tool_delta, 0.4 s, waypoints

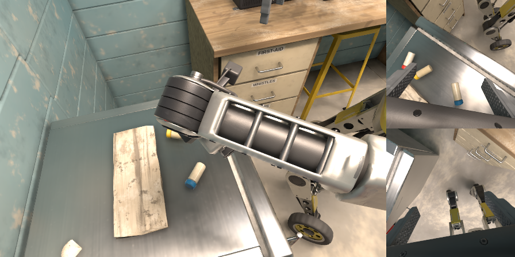R 196 328 668, 0 100 0, 53 0 84, 110. L 10 387 308, 17 85 51, 57 33 -75, 110. Camera 1414, -6 78 62, 100 8 0

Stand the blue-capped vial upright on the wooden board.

R500500501 L411529576493505443500
